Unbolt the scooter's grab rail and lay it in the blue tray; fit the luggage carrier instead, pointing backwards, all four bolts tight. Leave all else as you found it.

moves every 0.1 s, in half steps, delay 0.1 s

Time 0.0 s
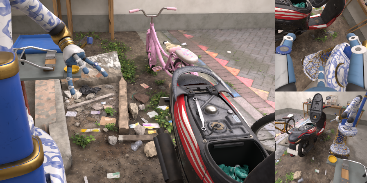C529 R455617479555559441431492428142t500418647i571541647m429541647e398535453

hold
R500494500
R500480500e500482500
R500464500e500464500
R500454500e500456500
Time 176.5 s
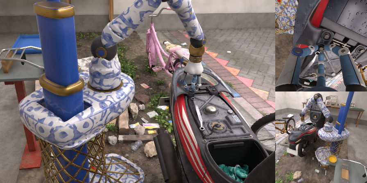C529 R571662549500600500598500482021t500482647i516509647m484509646e523540522

R499500498498618501500
R500500500497618500500e492494533
R500500500499618498500
R499500498500618500500
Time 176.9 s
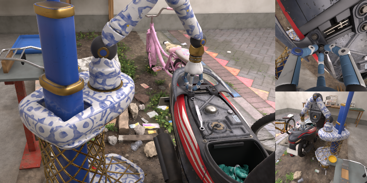C529 R571662549500600500548500412021t500482647i516509647m484509646e521539529

R500500500500620500500
R501500502497618500500
R500502500497620500500e493500535
R500504500499618498500
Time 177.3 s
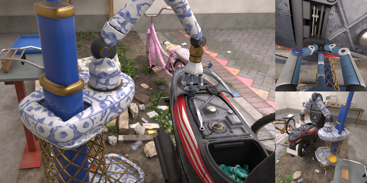C529 R571662550500600500460500408021t500482647i516509647m484509646e520538537

R499506498500616500500
R498508501500588500500
R500508500498540501500t500501500i499499500
R500506500t500506500i496497500m504498500
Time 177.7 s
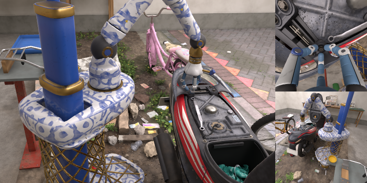C529 R571664549500600500414500448021t500482647i516509647m484509646e519539543

hold
Rt500505500i495497500m504498500
Rt500501500m504498500
Rt500504498i496498498m503498498
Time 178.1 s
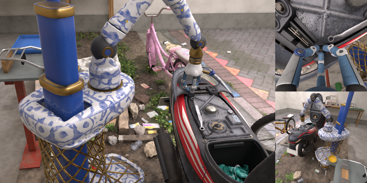C529 R571664549500600500414500449011t500486647i512507647m488507647e519540543

Rt500508496i492495495m507496496
Rt500509495i491495494m508496495
Rt500508496
R500500500502468499500m507496496
R499498498502420499500
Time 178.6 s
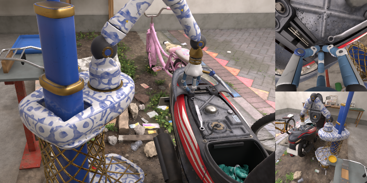C529 R571664550500600500416500446009t500488646i511506646m489507646e520539542

R499498498500390500500e507498462
R500498500500384500500t500508496i491494494m508495495
R500498500500382500500t500509496i489493494m509494495
R500498500501382502500t500510495i488493493m511494494
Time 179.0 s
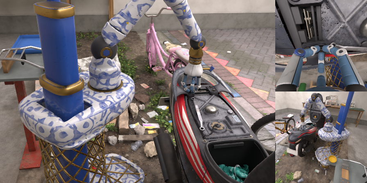C529 R571664549500600500481500402009t500488646i511506646m489506645e521539535

R500498500501382502500
R500498500503380500500e510502457
R500498500503382500500
R500498500500382500500
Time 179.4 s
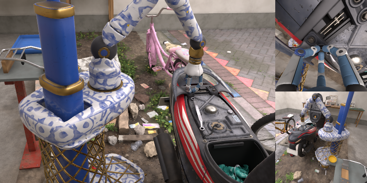C529 R571664549500600500565500424008t500488646i510506646m490506645e523540527

R500498500500382500500e509508458
R500498500503380500500
R500498500503382500500
R500498500500382500500
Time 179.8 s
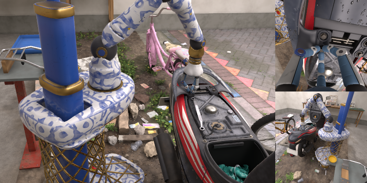C529 R571664549500600500600500503008t500488646i511506646m490506645e525542518

R500498500500380500500
R500498500500382500500i488493493m510493494e510518457
R500498500500382500500
R500498500501382502500
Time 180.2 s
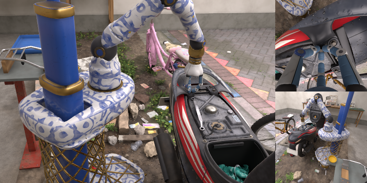C529 R571664549500600499560500580008t500488646i511506646m490506645e528546510

R500498500501382502500
R500498500502382499500e509524458
R500496500502382499500
R500496500500380500500
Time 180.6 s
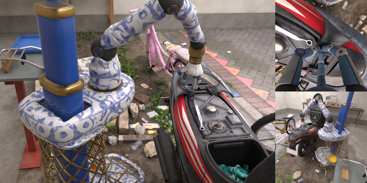C529 R571664549500600500475500597008t500488646i511506646m490506645e530551501

R501498502500382500500
R500498500502382499500e510532462
R500496500502380499500
R500496500500380500500
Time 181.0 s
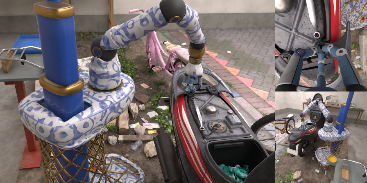C529 R571664549500600500409500541008t500488646i511506646m490506646e532557494

R500496500500412500500
R500496500500460500500
R500498500500490500500m509492493
hold
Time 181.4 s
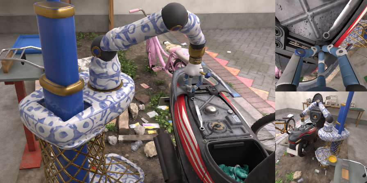C529 R571664550500600500400500491008t500489646i511505646m490507646e532560492

Rm508492494
Rt500504498i494497497m504496498
Rt500499500i501500500m500500501
Rm499501500
Rt500498500i501501500m499501500
Rt500498499i501501499m498501499
Rt500497500i503502500m497501500
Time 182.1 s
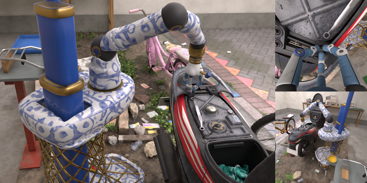C529 R571664549500600500400500491013t500486646i513507646m488508646e532560492

Rt500497500
Rt500497500
R500496500500532500500t500498500e497496503
R500492500500580500500t500498500i501501500m499500500
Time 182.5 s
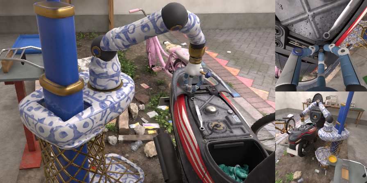C529 R571664549500600500400500494018t500483646i515508646m486509646e532559492

R498488501500610500500
R498488501500618500500m499500500e488464529
R500494500498618501500e491470529
R500498500498618501500
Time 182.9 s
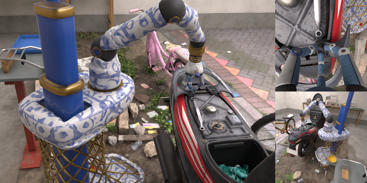C529 R571662550500600500426500567020t500482646i516509646m485509646e530552498

R500498500500620500500
R500498500500620500500e489474533
R500500500500618500500
R500500500498618501500
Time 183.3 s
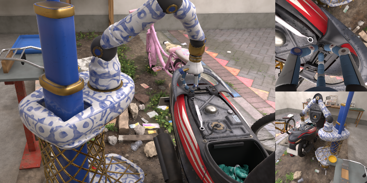C529 R571661550500600500507500600021t500482646i516509646m485509646e527546506

R500500500498620501500
R500500500500620500500e490484535
R500498500500618500500
R499500498500618500500
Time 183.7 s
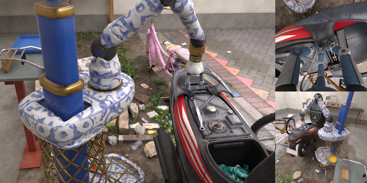C529 R571662550500600500582500557021t500482646i516509646m485509646e525542514

R500500500500618500500
R500500500498620501500e490490535
R500498500498618501500
R499500498498618501500
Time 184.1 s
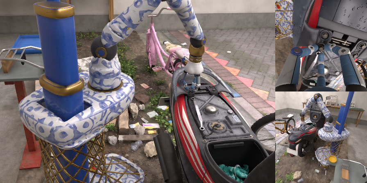C529 R571662549500600500596500471021t500482646i516509646m485509646e523540523

R500500500499620498500
R500500500499618498500e492494533
R500500500498618501500
R500500500498618501500
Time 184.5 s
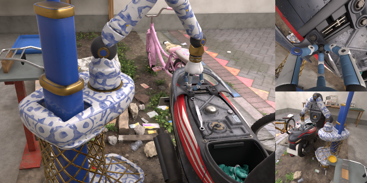C529 R571662549500600500527500404021t500482646i516509646m485509646e521538530

R500500500499620498500
R499502498499618498500
R500504500500618500500e495502531
R500506500498618501500
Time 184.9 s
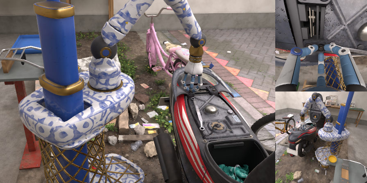C529 R571662549500600500450500413021t500482646i516509646m485509646e519538538

R500508500497586500500
R500508500499538498500
R500506500t500504500i496498500m503498500
hold
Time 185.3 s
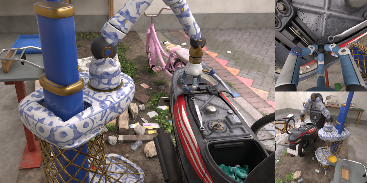C529 R571663549500600500414500449020t500482646i516509646m485509646e519539542

Ri496498500m503498500
Rt500504500i496498500m504498500
Rt500500501i499500500m500501500
Rt500503499i494497497m505497498
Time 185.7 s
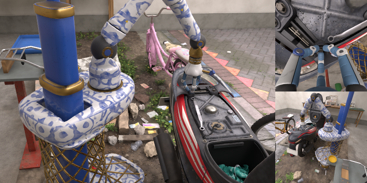C529 R571664549500600500415500448010t500487646i511506646m488506646e519539542

Rt500507496i490494493m510494494
Ri489494493
R500500500500470500500t500505497i492495495m508496495
R500498500500422500500i492496496
R500498500500390500500t500506497e508498461
R500498500501382502500t500506497i491494495m509496495
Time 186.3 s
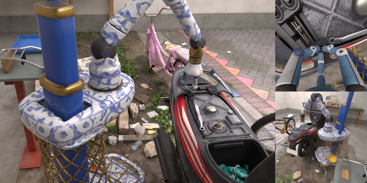C529 R571664549500600500441500420009t500488645i510507645m489505645e520539538

R500498500501382502500t500507497i491491494m511496495
R500498500503382500500
R500498500503382500500t500507496
R500498500500380500500i492491494m511497494e510504460
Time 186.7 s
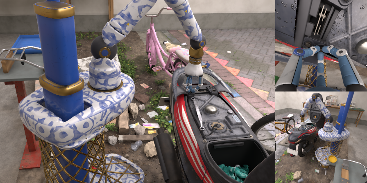C529 R571664549500600500525500403008t500488645i509507645m489504645e522539530

R498498501500380500500
R498498501503380500500i492490494
R500498500503380500500
R498498501500382500500
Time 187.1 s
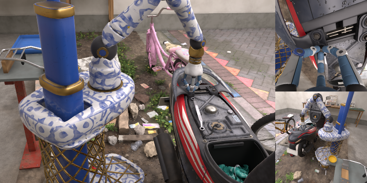C529 R571664549500600500592500460008t500488645i509507645m490505645e524541522

R498498501500382500500e511512458
R498498501501382502500
R500498500501382502500
R498498501500382500500
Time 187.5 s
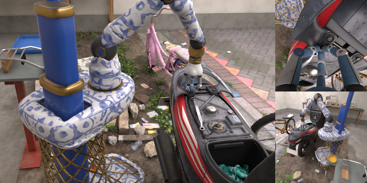C529 R571664549500600500589500546008t500488645i510506645m490505645e527544513

R498498501502382499500e509520458
R498498501501382502500
R499498498500382500500t500508496i492491494m511498495
R500498500500382500500e508524461
